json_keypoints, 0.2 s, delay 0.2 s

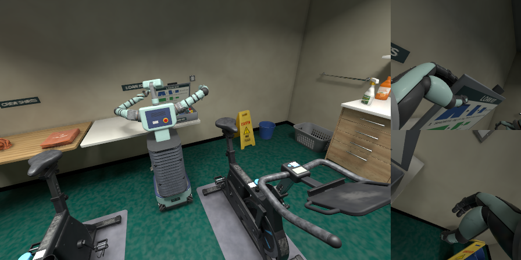R 502 -613 202, 12 -4 -99, 93 -34 12, 44, tips 13 11 105, 18 67 105, 3 67 105. L 527 -40 395, -10 -99 -5, -90 11 -41, 21, tips 13 -23 105, 18 -56 106, 3 -56 105. Base. Camera -1497 46 822, 86 -23 -46, -30 -95 -8
{"right": {"points": [487.8, -607.5, 320.8, 472.0, -601.9, 197.8, 531.3, -623.6, 205.6], "thumb": [12.6, 11.1, 104.6], "index": [18.0, 67.3, 105.4], "middle": [3.2, 67.4, 105.1]}, "left": {"points": [539.2, 79.6, 400.2, 508.8, -37.3, 386.1, 545.4, -41.9, 402.9], "thumb": [12.7, -22.7, 104.8], "index": [17.8, -56.0, 105.5], "middle": [3.3, -55.8, 105.4]}, "base": [0.0, 0.0, 0.000]}

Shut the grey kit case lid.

{"right": {"points": [488.0, -607.4, 320.8, 471.8, -601.8, 197.7, 531.9, -623.7, 205.6], "thumb": [12.7, 10.4, 104.6], "index": [17.9, 67.7, 105.4], "middle": [3.3, 67.8, 105.0]}, "left": {"points": [502.0, 77.5, 383.0, 465.8, -36.1, 358.5, 498.7, -44.2, 380.6], "thumb": [12.9, -22.8, 104.9], "index": [17.8, -56.1, 105.5], "middle": [3.4, -55.9, 105.5]}, "base": [0.0, -0.1, 0.000]}
